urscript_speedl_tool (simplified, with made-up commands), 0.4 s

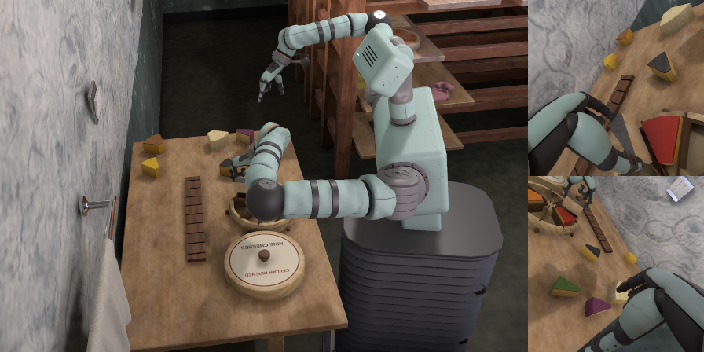R 4 903 1567, 0 100 0, -84 0 -55, 55, tips 13 -7 104, 13 85 105, 5 36 62. L -78 976 1204, 0 100 -1, 95 0 -31, 38, tips 13 -4 105, 13 -72 105, 6 -38 53. Base. Camera 1098, -1 62 78, 100 2 0

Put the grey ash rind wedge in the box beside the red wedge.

right: speedl(in_tool([0.001, 0.000, 0.000, 0.00, 0.00, 0.00]), a=5)
right: rq_move(80)
right: set_thumb([0.000, 0.000, 0.000])
right: set_index([0.000, 0.000, 0.000])
right: set_middle([0.000, 0.000, 0.000])
left: speedl(in_tool([0.004, -0.001, 0.003, 0.00, 0.00, 0.03]), a=5)
left: rq_move(182)
left: set_thumb([0.000, 0.000, 0.000])
left: set_index([0.000, 0.000, 0.000])
left: set_middle([0.000, 0.000, 0.000])
set_base([0.000, 0.000, 0.000])
